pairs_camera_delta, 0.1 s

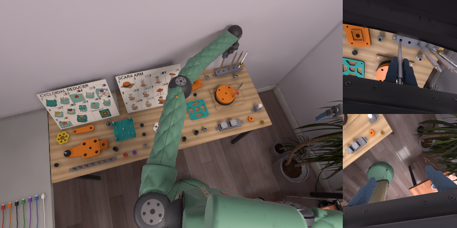R 735 25 892, 0 35 94, 100 8 -3, 110. L 362 -391 1313, 0 36 93, 97 -24 9, 12. Base. Camera 1329, 0 -35 -94

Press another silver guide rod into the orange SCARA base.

R: position x=+0 y=+0 z=+0 | L: position x=+1 y=+29 z=-31 rotation rx=-0.2 ry=+0.1 rz=+0.0 grip=-12 | base forward=+0 left=+0 turn_left=+0.0
